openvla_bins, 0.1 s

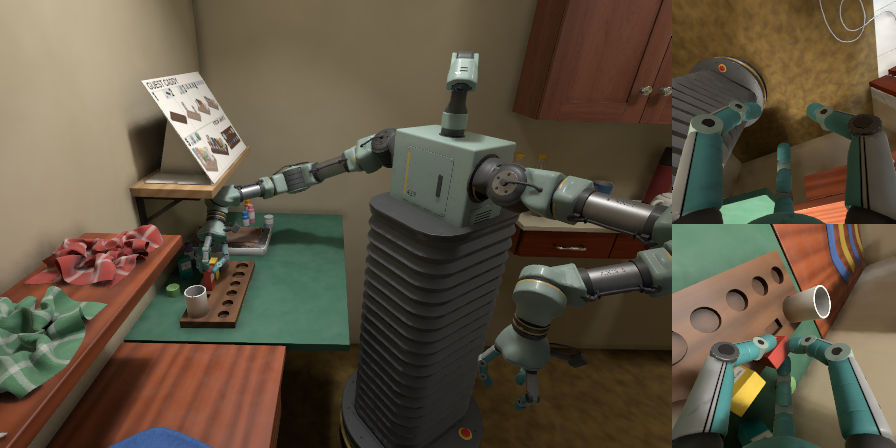R -389 133 1126, -1 91 -42, -84 -24 -49, 17, tips 0 -19 147, 11 7 144, -16 9 147. L 352 331 751, -4 90 43, 8 43 -90, 60, tips 0 38 146, 33 -19 146, -33 -19 146. Base. Camera 1511, 4 -90 -43

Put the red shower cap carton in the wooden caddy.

128 129 129 128 128 128 4 128 128 128 128 128 128 129 128 127 128 128 128 128 128 128 107 128 128 128 128 128 128 128 128 128 128 128 128
